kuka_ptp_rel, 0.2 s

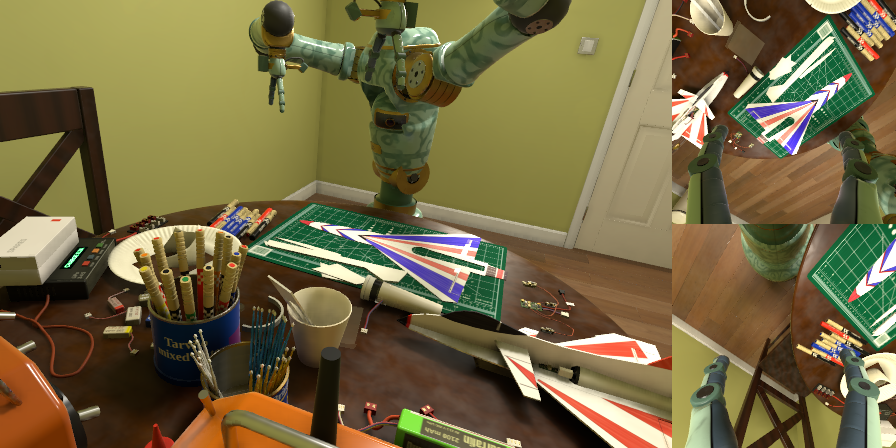R joints 106 18 -80 103 101 -100 -3, 357 21 219, 0 0 -100, 0 100 0, 83, tips 0 -50 96, 0 49 97. L joints 19 120 1 98 -59 99 -83, 300 397 315, 0 0 -100, 0 -100 0, 83, tips 0 50 96, 0 -49 97. Torso joints 286. Camera 600 950 358, -37 -84 -40, -92 37 8

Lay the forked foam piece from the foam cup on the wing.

R: PTP_REL {A1 -4.06, A2 -0.99, A3 5.58, A4 0.85, A5 -3.33, A6 -4.93, A7 1.60}
L: PTP_REL {A1 1.97, A2 -2.18, A3 1.20, A4 0.62, A5 -1.63, A6 2.15, A7 1.26}
SET_torso({t1 -20.3})
